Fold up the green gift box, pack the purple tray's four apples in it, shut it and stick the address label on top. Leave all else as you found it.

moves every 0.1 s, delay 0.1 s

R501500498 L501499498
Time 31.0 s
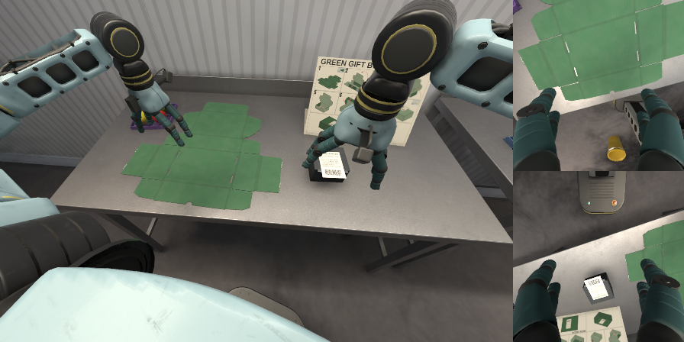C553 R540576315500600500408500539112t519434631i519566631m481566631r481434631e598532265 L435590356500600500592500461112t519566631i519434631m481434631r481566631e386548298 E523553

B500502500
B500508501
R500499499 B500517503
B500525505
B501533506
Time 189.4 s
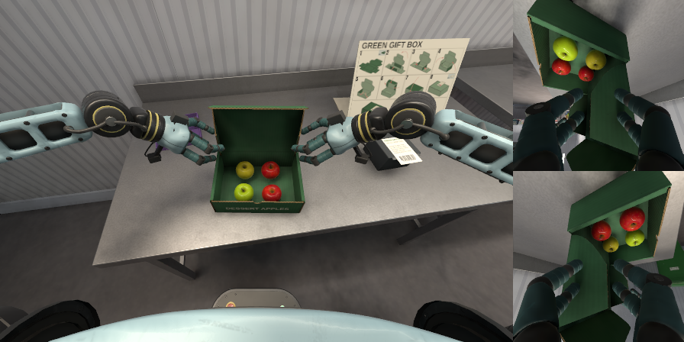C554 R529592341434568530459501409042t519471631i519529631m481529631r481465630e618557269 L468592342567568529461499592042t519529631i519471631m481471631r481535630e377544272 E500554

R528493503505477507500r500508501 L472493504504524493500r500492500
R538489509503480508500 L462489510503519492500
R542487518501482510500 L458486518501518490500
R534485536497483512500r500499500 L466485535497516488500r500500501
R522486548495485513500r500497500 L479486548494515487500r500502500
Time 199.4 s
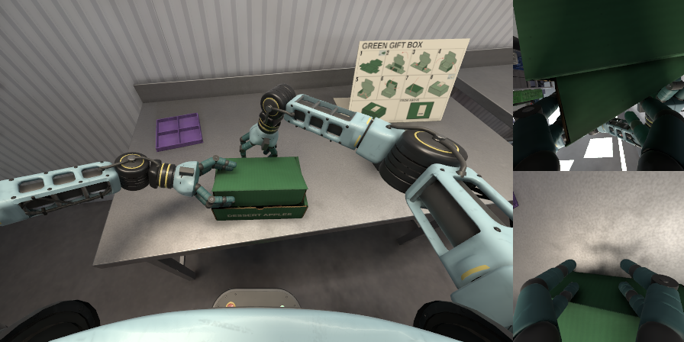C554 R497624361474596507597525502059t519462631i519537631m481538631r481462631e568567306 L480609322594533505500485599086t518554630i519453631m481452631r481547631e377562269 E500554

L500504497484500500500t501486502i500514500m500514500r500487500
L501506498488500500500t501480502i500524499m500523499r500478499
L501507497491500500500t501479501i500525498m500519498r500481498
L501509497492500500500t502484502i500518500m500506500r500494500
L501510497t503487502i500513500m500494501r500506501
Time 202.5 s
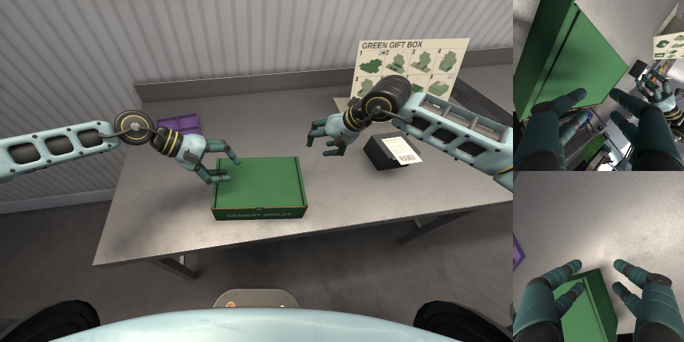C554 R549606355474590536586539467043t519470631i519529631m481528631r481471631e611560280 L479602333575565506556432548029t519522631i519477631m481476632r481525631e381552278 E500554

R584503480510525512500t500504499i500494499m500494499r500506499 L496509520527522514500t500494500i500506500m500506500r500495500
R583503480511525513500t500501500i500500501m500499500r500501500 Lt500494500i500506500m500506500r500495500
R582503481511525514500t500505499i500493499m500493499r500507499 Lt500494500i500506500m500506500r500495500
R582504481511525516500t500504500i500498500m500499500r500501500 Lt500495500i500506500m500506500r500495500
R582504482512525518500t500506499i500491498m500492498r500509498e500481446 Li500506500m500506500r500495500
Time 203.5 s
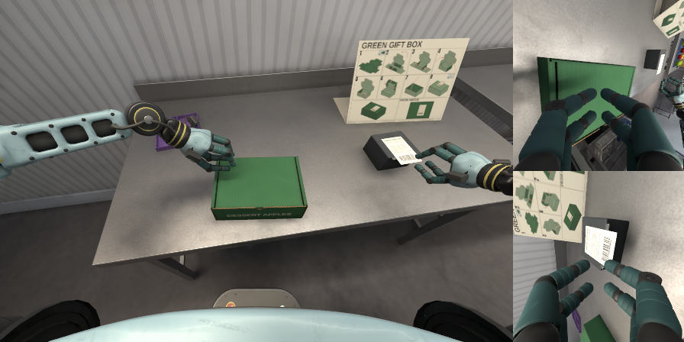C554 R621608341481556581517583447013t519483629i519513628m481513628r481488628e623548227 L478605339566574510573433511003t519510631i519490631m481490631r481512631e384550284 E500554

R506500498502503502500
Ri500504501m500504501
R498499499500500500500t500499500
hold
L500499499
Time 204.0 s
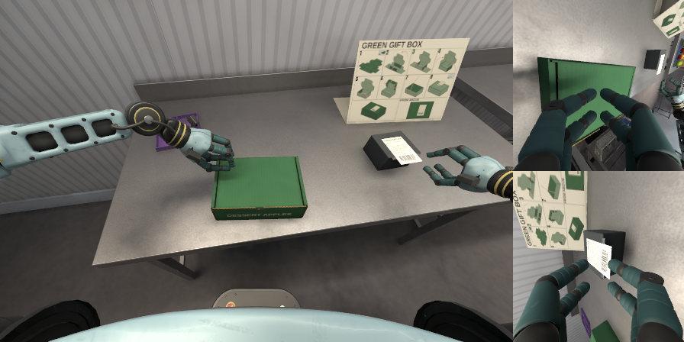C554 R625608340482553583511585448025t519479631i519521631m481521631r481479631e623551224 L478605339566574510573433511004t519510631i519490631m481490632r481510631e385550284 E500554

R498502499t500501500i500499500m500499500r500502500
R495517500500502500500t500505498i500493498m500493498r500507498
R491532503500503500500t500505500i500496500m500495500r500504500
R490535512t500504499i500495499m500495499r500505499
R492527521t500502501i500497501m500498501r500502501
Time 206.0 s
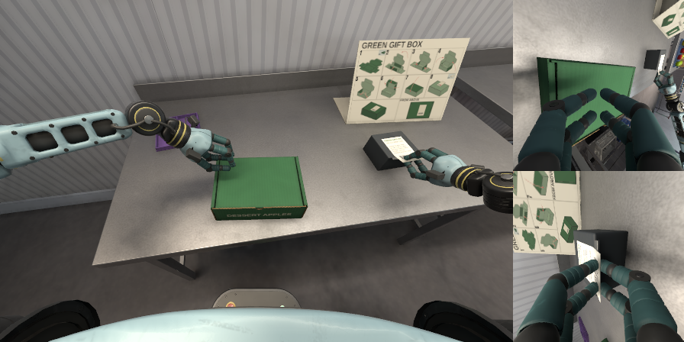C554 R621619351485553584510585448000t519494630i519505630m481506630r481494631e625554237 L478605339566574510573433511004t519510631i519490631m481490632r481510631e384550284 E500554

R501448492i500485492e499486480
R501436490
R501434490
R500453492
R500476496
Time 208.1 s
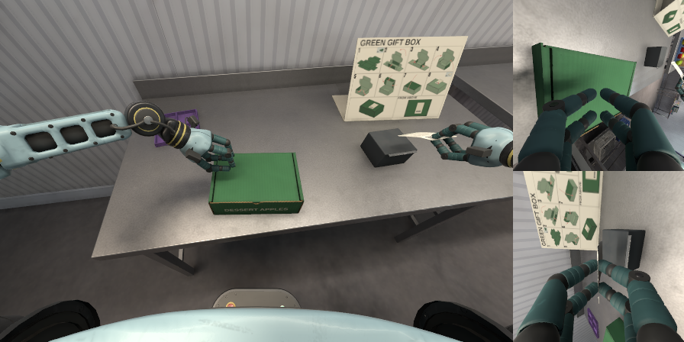C555 R622592346485553583510585447000t519494630i519505630m481505630r481494630e624547224 L478606338567574509573433511004t519510631i519490631m481490632r481510631e386550281 E500554

B457472507
B464477506
B475484504
B489492502
hold
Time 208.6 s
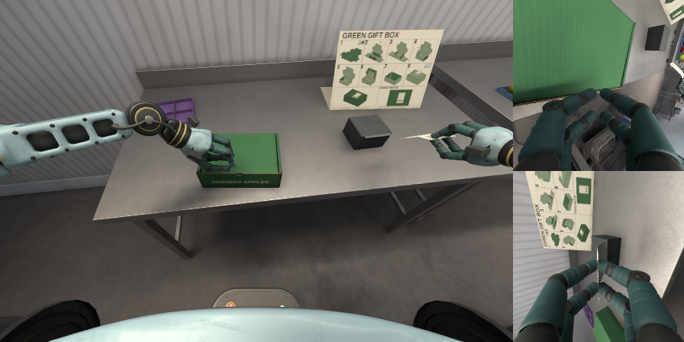C554 R621592348484553584510585448000t519494630i519505630m481505630r481494630e622547228 L477605340566575510574433511004t519510631i519490631m481490632r481510631e384550285 E500554

hold
hold
hold
R501498496 L501497496
hold
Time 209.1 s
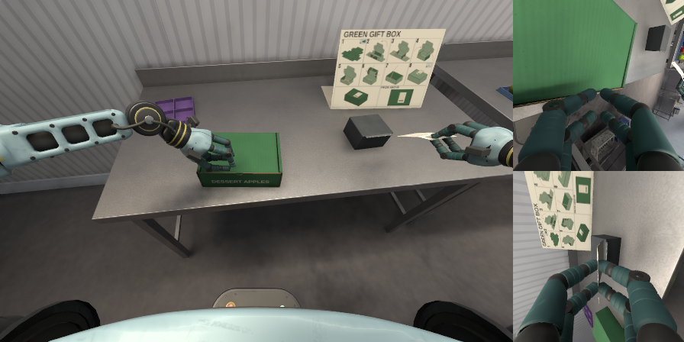C554 R622592347485553583510585448000t519494630i519505630m481505630r481494630e624547226 L478606339566574510574433511004t519510631i519490631m481490632r481510631e385550284 E500554

Ri500486493r500519489
hold
hold
hold
hold
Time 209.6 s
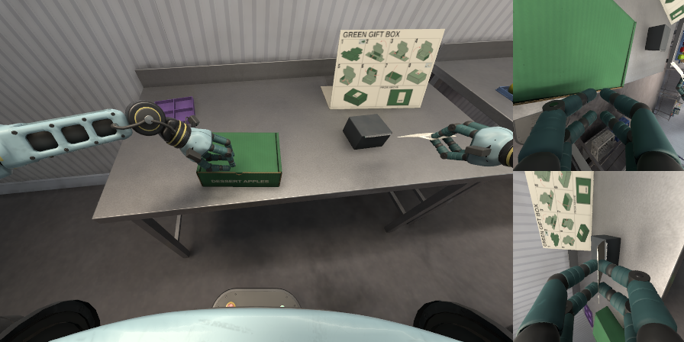C554 R622592347485553583510585448000t519494630i519505630m481505630r481494630e623547227 L478605339566574510574433511004t519510631i519490631m481490632r481510631e385550284 E500554

R473501504499501500500 L486500526500501500500
R445502509499503500500 L473500555500502500500
R422503509499503500500 L462500576500503500500
R415501506500503500500 L460500579
R416498509500504500500 L471499556501502499500
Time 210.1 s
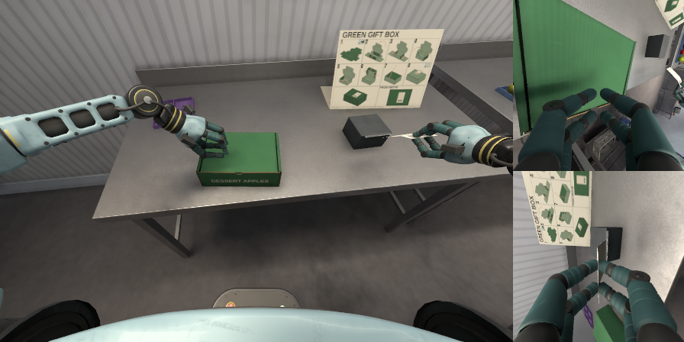C554 R607594350487555583509584446000t519494630i519505630m481505630r481494630e624545231 L470605355566575508574433510004t519510631i519490631m481490632r481510631e389553289 E500554

R419495515501504500500 L485499527
R420495517501504501500 L496499507501500500500
R418495516501504501500
R416496510500504501500e483523574
R416497505500503500500
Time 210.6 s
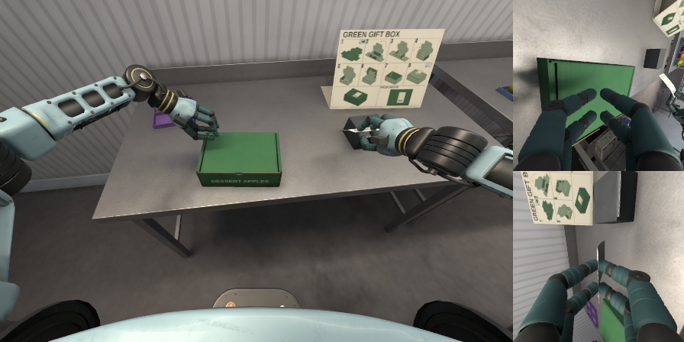C554 R571593356491555583506584445000t519494630i519505630m481505630r481494630e624554251 L463605369567574507574433508004t519510631i519490631m481490632r481510631e396555295 E500554

R416498498500503499500
R416498494500504499500
R416499494500504500500e444519571
R416500497499503500500e433515566
R416501500499503500500e425512558
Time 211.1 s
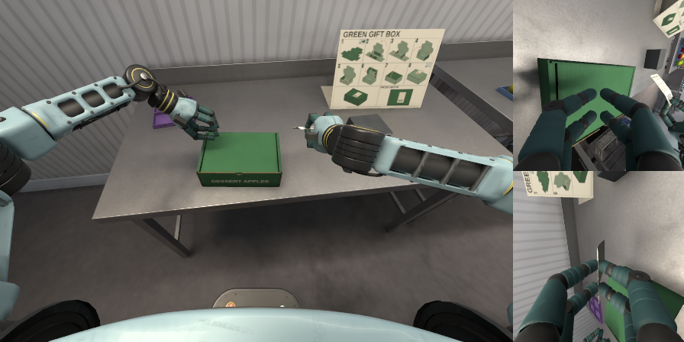C554 R534592356496555583502583445000t519494630i519505630m481505630r481494630e608564284 L464605369567574507574433508004t519510631i519490631m481490632r481510631e396555295 E500554

R415501502499503500500e420504550
R414502499e417487542
R418503495500502500500e419474532
R442502493e442475519
R470501495e470485508
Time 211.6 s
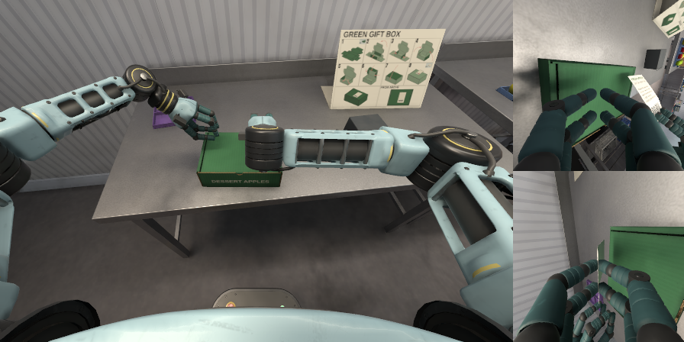C554 R498593357501556583500583444000t519494630i519505630m481505630r481494630e573562305 L464605369567574507574433508004t519510631i519490631m481490632r481510631e396555294 E500554

R493500498500500501500e492495502
Re501499500
hold
R500501499
R500507499t500509496m500486493r500520488e499498500
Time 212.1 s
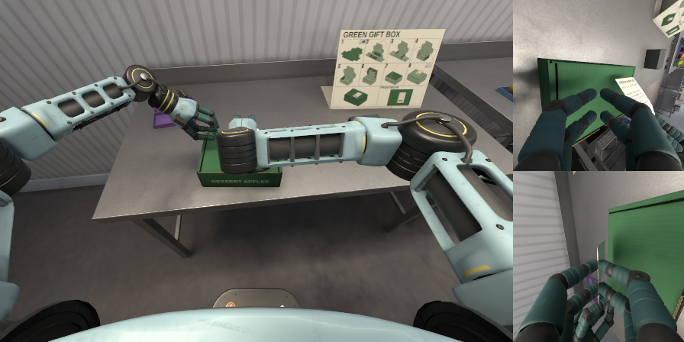C554 R490594356501556583499583444000t519494630i519505630m481505630r481494630e565559308 L464605369567574507574433508004t519510631i519490631m481490632r481510631e396555295 E500554

R500515498e498494501
R501520497e498492501 L505499498
R501522495e497492501 L511499498
R501520491e496495501 L523499497
R501518487 L533500495
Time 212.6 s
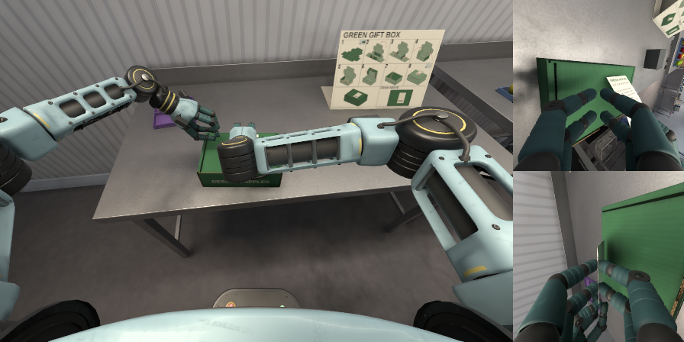C554 R490601355501556583499583444000t519494630i519505630m481505630r481494630e565557308 L465606368567574507574433508004t519510631i519490631m481490632r481510631e397555295 E500554

R501518485499500500500e496500501 L539501495
R501516487498500500500e495497501 L540502496e519498513
R501516490498500500500e496498500 L538506496
R501516493497500500500e497501500 L535508496
R501516495496500500500 L531513495
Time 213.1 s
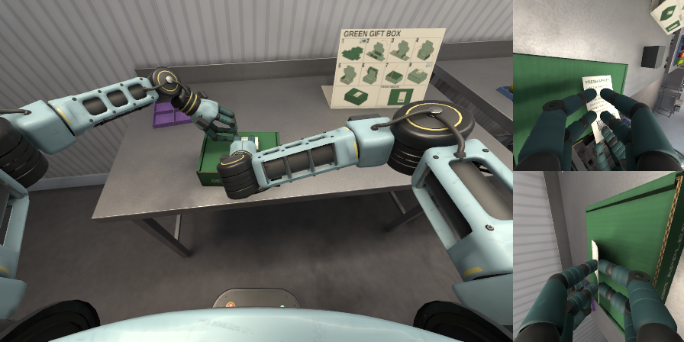C554 R490608351501557582499582443000t519494630i519505630m481505630r481494630e563555308 L480606367567574507574433508004t519510631i519490631m481490632r481510631e403554299 E500554

R501513497495500500500 L527517495
R501507499496500500500 L519522495
Rt500508497i500489495m500489495r500516491 L511527495
Rt500503499i500496498m500496498r500506497 L505521496
R500498499t500499500i500501500m500501500r500499500 Li500500501m500498500
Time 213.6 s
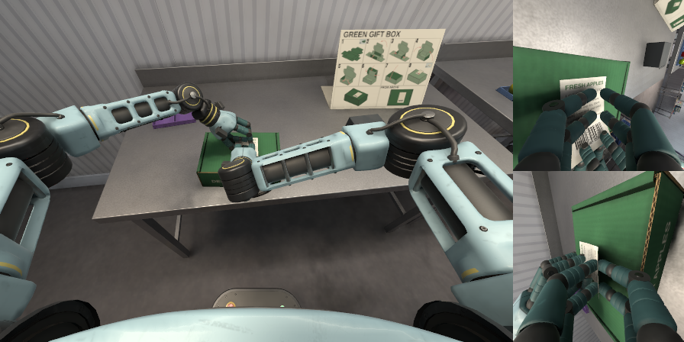C554 R490613350501561579499579439000t519493630i519505630m481506630r481494630e562557308 L491615366567574507574433508004t519510631i519490631m481492631r481510631e408557302 E500554

R500497498t500497500i500503500m500503500r500497500 Lm500494502
R500495498t500500499i500499500m500500499r500500499 Li500493504m500491503
R500491498t500499500i500501500m500501500r500498500 Li500491504m500490504
R500485498t500496500i500504500m500503499r500494500 Li500490505m500488505
R500480498t500491500i500510500m500507499r500490501 Li500489505m500487505
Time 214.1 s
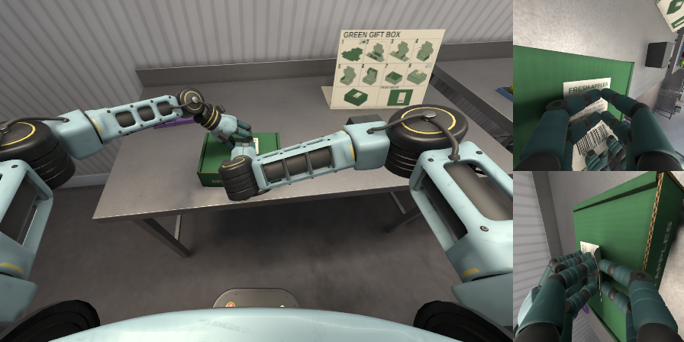C554 R490612350502561579499579439000t519491630i519508631m481510631r481493630e563556308 L491616366567574508574433508000t519510632i519496628m481496628r481511631e409558302 E500554

R500476497t500495500i500508500m500502498r500494501 L502505498i500487505m500486505
R500473494t500493500i500511499m500503497r500492500 Li500486506m500485506
R500471491t500494500i500510499m500499496r500494500 Li500485506m500484506
R503471479t500492500i500511499m500497495r500492500 Li500483506m500482506
R507473467t500495501i500505500m500494496 Li500483506m500480507
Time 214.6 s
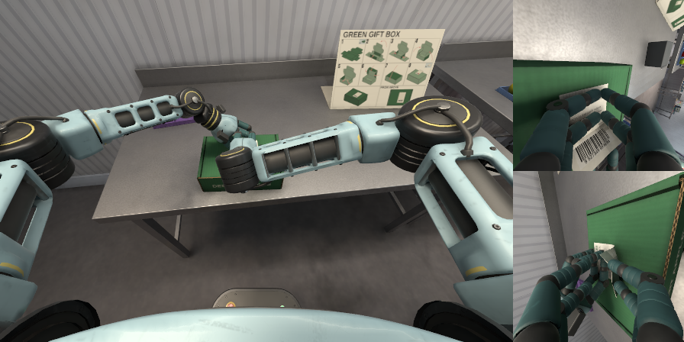C554 R490604349502561579500579439024t519481630i519522630m481530633r481482631e563553308 L491616365567574507573433508000t519510632i519495629m481497628r481511631e408558302 E500554

R508482471i500500501m500495497 Li500483505m500481506
R505489482i500497501m500493497 Li500482505m500480506
Rm500492498 Li500481505m500479506
Rm500493499 Lm500479506
Rm500498502 Li500480505m500479505
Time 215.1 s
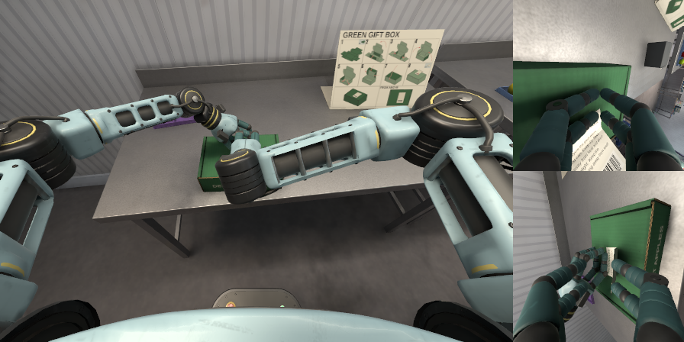C554 R492597341501561579499579439032t519476631i519525631m481525629r481476631e566550309 L491616366567574508573433508000t519510631i519494630m481493630r481510631e409558303 E500554

Rm500501502
Rm500502502 Li500479505m500478505
R501501501 Li500479505m500478505
Li500478504m500478505
R501501501 Lm500477505
